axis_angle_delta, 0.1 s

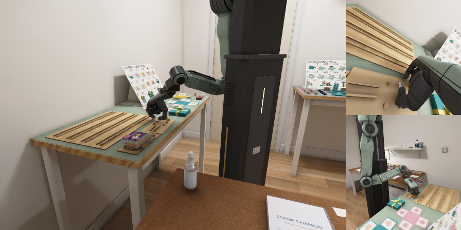R 180 324 18, 0 0 -100, 93 37 0, 17, tips 23 31 128, 23 81 130, 8 53 89, -13 48 79. Base. Camera -705 721 342, 84 -46 -30, -49 -87 -1

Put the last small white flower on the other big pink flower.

position: 0.0 0.0 -0.8; rotation: 0.97 0.25 0.04 0.1; thumb: 0.0 0.0 0.0; index: 0.0 0.0 0.0; middle: 0.0 0.0 0.0; ring: 0.0 0.0 0.0
base: 0.0 0.0 0.0
